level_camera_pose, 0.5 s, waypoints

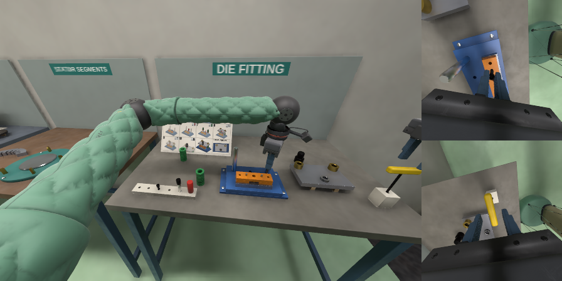R 636 273 355, 0 100 0, -11 0 -99, 44. L 219 338 419, 0 100 0, -55 0 -83, 12. Base. Camera 475, 0 49 87, 100 1 0
R659568339500600500489500401044 L555584355500600500445500417012 B500500500

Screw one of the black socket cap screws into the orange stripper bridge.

L557587355501600500446500416000
